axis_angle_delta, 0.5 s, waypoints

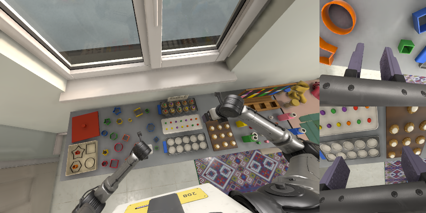R 320 -340 236, 0 0 -100, 0 -100 0, 94. L 227 78 55, 0 0 -100, -4 -100 0, 32. Head -12 69. Camera 215 -11 839, 36 -7 -93, -20 -98 0

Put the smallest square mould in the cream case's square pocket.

right position: 0.0 0.0 0.0; rotation: 0.74 0.01 -0.67 0.1
left position: 0.0 -7.0 -0.7; rotation: 0.00 -0.09 1.00 4.4
head: -0.1 0.0
